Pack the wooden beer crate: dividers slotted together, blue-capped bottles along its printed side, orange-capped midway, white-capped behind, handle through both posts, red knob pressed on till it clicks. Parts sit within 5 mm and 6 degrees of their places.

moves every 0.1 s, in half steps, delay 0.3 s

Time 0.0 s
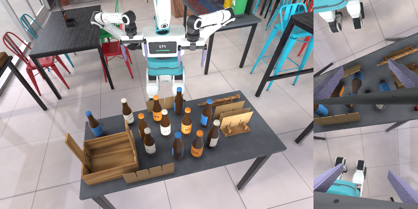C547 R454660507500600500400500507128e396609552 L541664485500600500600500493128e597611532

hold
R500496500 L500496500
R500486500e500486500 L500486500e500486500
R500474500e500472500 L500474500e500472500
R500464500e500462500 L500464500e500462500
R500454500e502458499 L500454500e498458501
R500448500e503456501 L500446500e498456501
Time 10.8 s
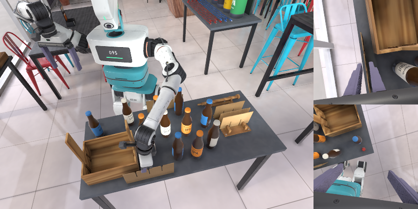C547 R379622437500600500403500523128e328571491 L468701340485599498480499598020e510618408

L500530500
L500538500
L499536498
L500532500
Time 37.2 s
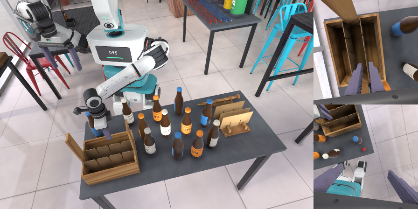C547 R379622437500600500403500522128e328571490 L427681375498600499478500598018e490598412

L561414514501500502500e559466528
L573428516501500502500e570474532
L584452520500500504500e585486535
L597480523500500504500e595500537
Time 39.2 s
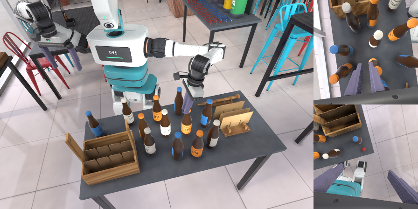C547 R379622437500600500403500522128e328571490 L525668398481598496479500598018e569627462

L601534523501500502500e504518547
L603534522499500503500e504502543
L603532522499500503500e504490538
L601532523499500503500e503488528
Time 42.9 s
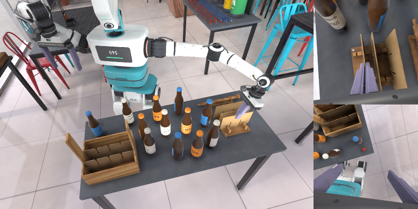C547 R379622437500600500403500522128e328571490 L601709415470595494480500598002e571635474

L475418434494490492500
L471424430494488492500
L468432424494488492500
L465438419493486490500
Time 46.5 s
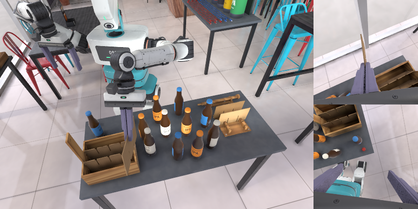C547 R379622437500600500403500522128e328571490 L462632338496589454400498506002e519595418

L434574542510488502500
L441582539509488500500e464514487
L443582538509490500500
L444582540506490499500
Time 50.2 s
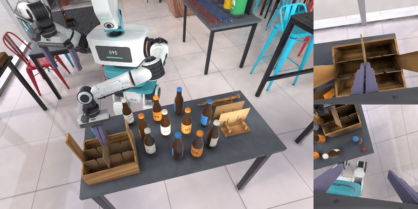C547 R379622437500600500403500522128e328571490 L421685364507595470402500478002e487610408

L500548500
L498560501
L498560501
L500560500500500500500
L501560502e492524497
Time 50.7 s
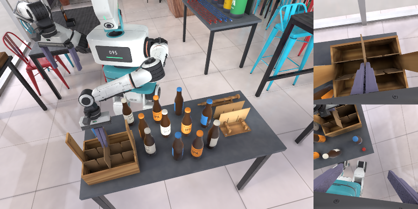C547 R379622437500600500403500522128e328571490 L422690364507595470402500478002e487613407

L499552503
L500542500
L500524500
hold
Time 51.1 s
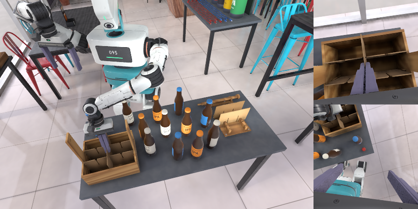C547 R379622437500600500403500522128e328571490 L422703364507595470403501478002e486619407

hold
L500500500500500500516
hold
hold
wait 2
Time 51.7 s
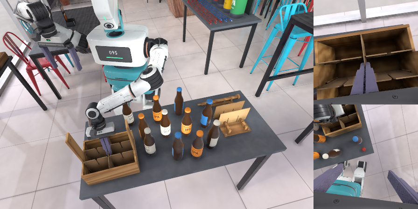C547 R379622437500600500403500522128e328571490 L421709365507595470402500478002e485622406

hold
L500498500
L500478500
L500450500
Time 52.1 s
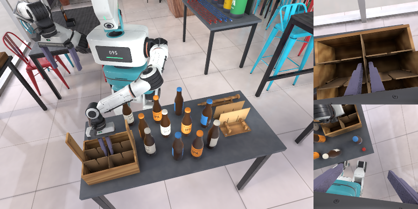C547 R379622437500600500403500522128e328571490 L421709364507595470402500478018e485622406

L511424504500502500500
L523408506503506501500
L532402511503508501500
L538404512503510501500
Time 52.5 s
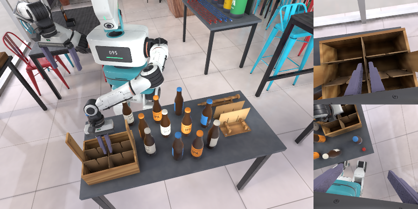C547 R379622437500600500403500522128e328571490 L422702365507595470402500478018e486619407

L540404513502510499500
L543404514504510498500
L545406513504512500500
L548408514503512501500e550458524
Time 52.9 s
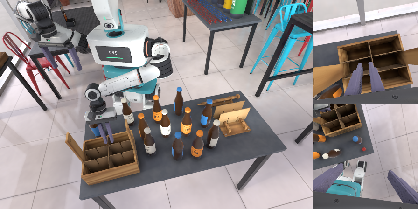C547 R379622437500600500403500522128e328571490 L429680367504595470401499485018e496608408

L556416518502514499500
L567428522502516499500
L581454526504520500500
L591478530505524502500
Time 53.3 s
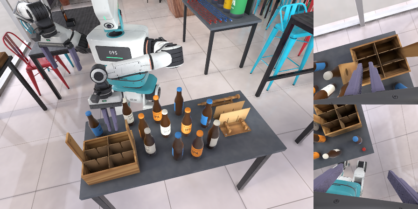C547 R379622437500600500403500522128e328571490 L439659370501596471400499494018e508599413

L597498532503526501500
L599510531503526501500
L597516532503524501500
L598520533503524501500
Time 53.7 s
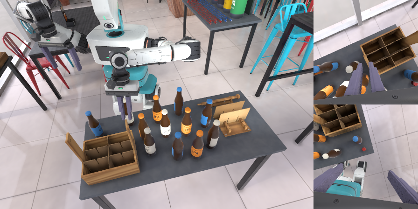C547 R379622437500600500403500522128e328571490 L458651376496596474401498511018e527597420

L598522533503524501500
L598520533503526501500
L597518532501526502500
L597520532501524502500
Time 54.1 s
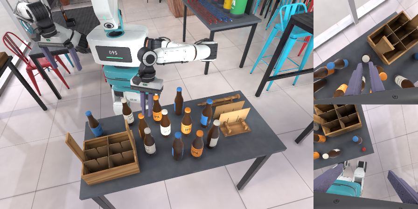C547 R379622437500600500403500522128e328571490 L479654383489596475404497529018e548607432

L597520532501524502500
L597518532501526502500
L597518532499526503500
L598518533498526501500
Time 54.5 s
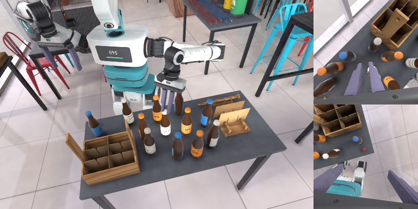C547 R379622437500600500403500522128e328571490 L501659390483596478412495547018e563619449

L600518532498524501500e511546566
L597520532499524503500e507546557
L597520532497526504500
L597518532496526502500
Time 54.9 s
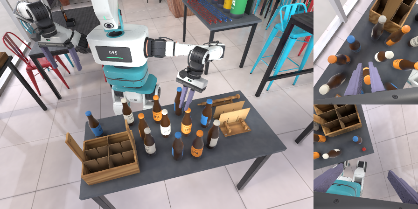C547 R379622437500600500403500522128e328571490 L522662397477595481423494564018e570629468

L598518533496524502500
L597520532496524502500e499504534
L597524532496524502500e501486533
L597526532496524502500e502472530
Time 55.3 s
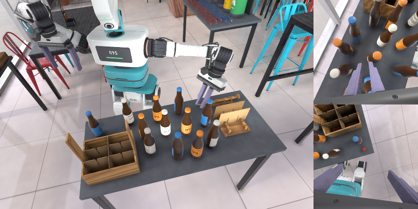C547 R379622437500600500403500522128e328571490 L544667404470594484437493577018e571638480

L593534529495524503500e502466526
L588542527495522503500e501472515
L588550527495522503500e500486500
L585554526495522503500
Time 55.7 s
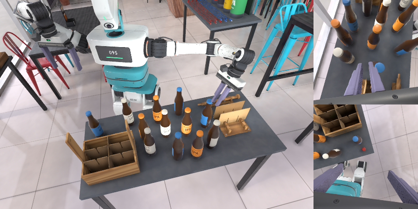C547 R379622437500600500403500522128e328571490 L565672411464592487452494588018e571637488

L583556527494520501500
L582556525494520501500
L572552522495518503500
L557548516496516502500
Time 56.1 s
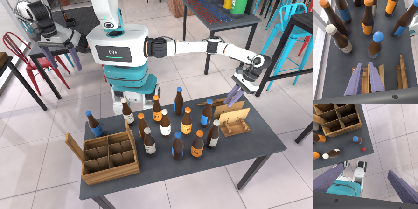C547 R379622437500600500403500522128e328570490 L584683417459590489467496594018e571632488

L536542509497510499500
L517536503
L504522500
L501508497
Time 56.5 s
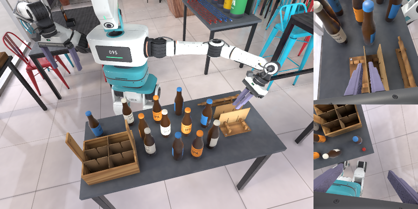C547 R379622437500600500403500522128e328571490 L598694422455589491479499598018e571631478

hold
hold
L500516500
L500532500
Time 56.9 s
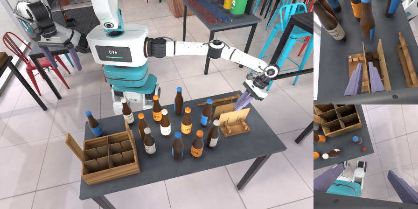C547 R379622437500600500403500522128e328571490 L599698422455589491480500598018e571631475

L499538498
L500536500
L501532502
L502526499499500498500
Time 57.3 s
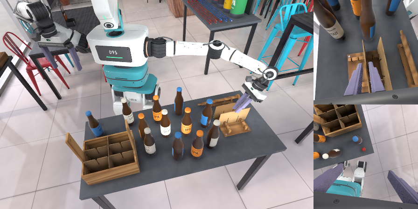C547 R379622437500600500403500522128e328571490 L599702422455589491480500598018e571631475

L501514497
L500504500
hold
hold
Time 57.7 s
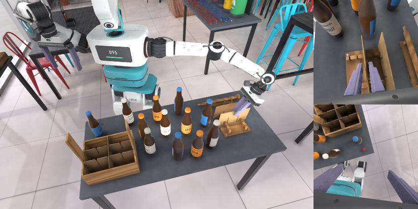C547 R379622437500600500403500522128e328571490 L599709422456589491480500598018e571632473

L500500500500500500482
hold
hold
hold
L500496500e500506504
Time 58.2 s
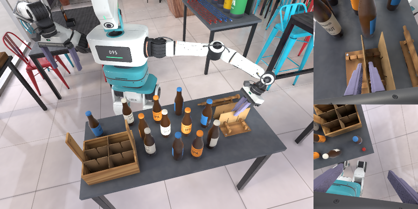C547 R379622437500600500403500522128e328571490 L599709422456589491480500598018e571632473

L500472500e502506513
L496444497
L486422494500496500500
L473410491500494500500
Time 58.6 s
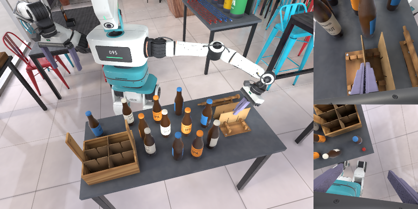C547 R379622437500600500403500522128e328571490 L599708422456589491480500598002e571632473

L463406490502492499500
L455408487504490498500
L446412482504488498500e501484529
Re502500499 L438418480502486499500e498470528
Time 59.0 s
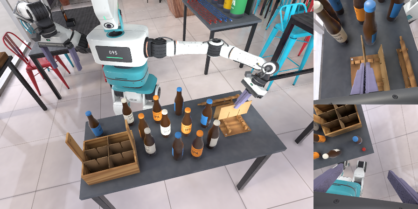C547 R379622437500600500403500522128e328571490 L596690421457590490477500597002e571632480

L426430477502484499500e499468525
L418440475502482499500e497470524
L414446472502482499500
L414448472502480499500
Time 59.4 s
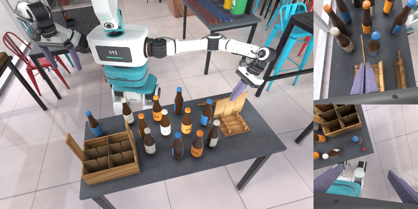C547 R379622437500600500403500522128e328571490 L584672417461591488467499594002e572628487

L413448470502480499500
L411454471502480499500
L409460470502480499500
L406466469502478499500
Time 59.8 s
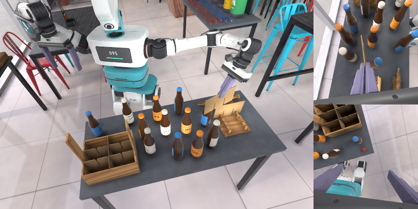C547 R379622437500600500403500522128e329571490 L565660411466593484453498588002e571623491

L406472469502478499500
L405474468502478499500
L405476468502476499500
L403478468500476500500
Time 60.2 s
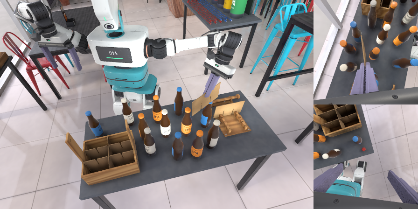C547 R379622437500600500403500522128e329571490 L545651405471594480440498580002e571622486

L404478470499478498500
L404476470499478498500e472514397
Re497496499 L405476468500476500500e463502393
L403476468500476500500
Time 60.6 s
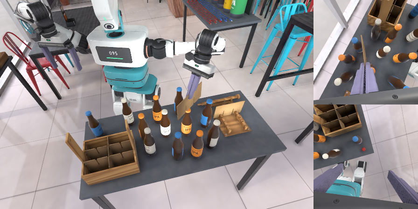C547 R379622437500600500403500522128e329571490 L523646398477594476427499568002e570624471

L403476468499478498500e442488395
L403478468499478498500e442470413
L404478470498476501500e442452431
L404476470496476502500e439442441
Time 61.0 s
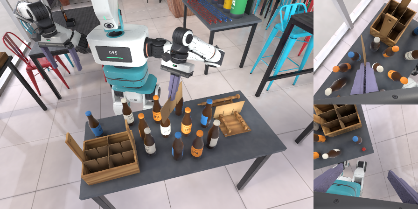C547 R379622437500600500403500522128e328571490 L502641391482594473416500554002e562626447

L404476470496478500500e437436451
L405476468496478500500e433430460
L405478468496478502500e428426469
L404482470496478502500e422428475
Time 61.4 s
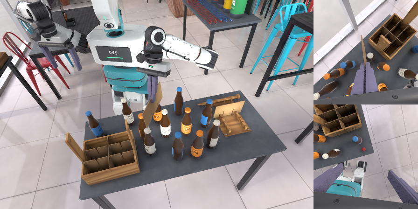C547 R379622437500600500403500522128e328571490 L481636385489594469408502539002e549616429

L404492470496476502500e416442476
L403506468494476501500e412462473
L408528468494480501500
L414548472495482503500
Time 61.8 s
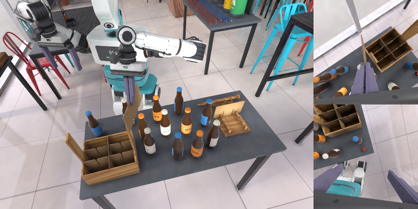C547 R379622437500600500403500522128e328571490 L460631378495594466402503522002e532600422

L420564476497482504500
L426570477496484502500
L428574478495484503500
L428576478495484503500
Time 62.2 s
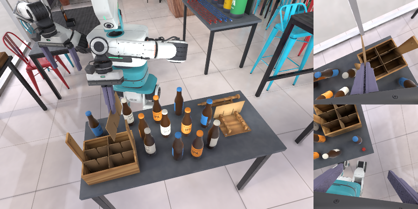C547 R379622437500600500403500522128e328571490 L440638372501592462400503505002e512595415

L428576478496484502500
L428574478496486502500
L428574478495486503500
L431574479495486503500
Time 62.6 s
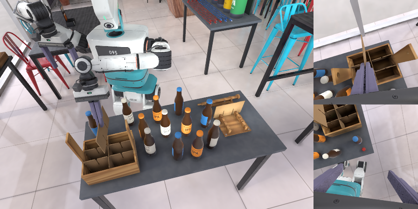C547 R379622437500600500403500522128e328571490 L425654367506591459400503492002e496600411

L444568483496488502500
L461562489497492504500
L481550494
L495538498
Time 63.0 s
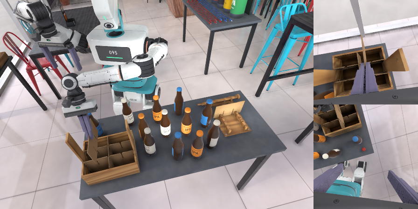C547 R379622437500600500403500522128e328571490 L409670362510590457402502481002e477608410

L500522500500500500500
hold
hold
hold
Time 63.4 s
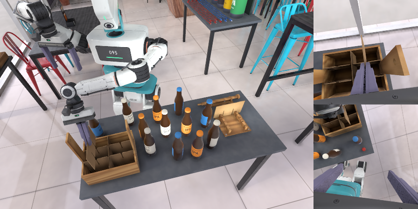C547 R379622437500600500403500522128e328571490 L406679361510589456402500478002e471614410

hold
L499504498500498500500
L499512498
L500518500
L500522500
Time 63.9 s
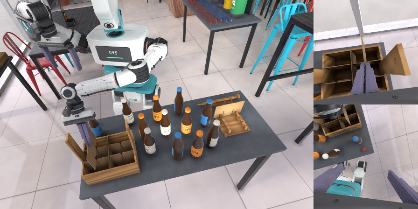C547 R379622437500600500403500522128e328571490 L406680361510589456402500478002e471614410

L502522499
L500514500
hold
hold
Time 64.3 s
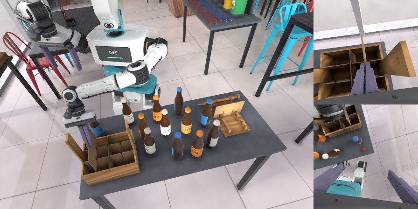C547 R379622437500600500403500522128e328571490 L406684361511589456403501477002e471616410

hold
L500524500
L500548500
L501560502
L501560502
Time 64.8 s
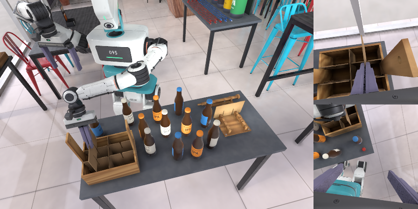C547 R379622437500600500403500522128e328571490 L406685361511589456403501477002e471617410

L501560502
L500560500
L500554500
L500542500
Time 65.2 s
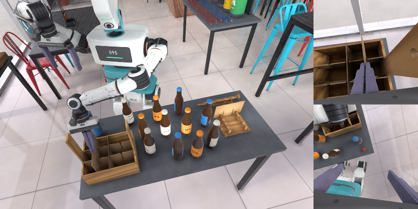C547 R379622437500600500403500522128e328571490 L406697361511589456403501477002e470623409

L501522502
L501508502
hold
hold
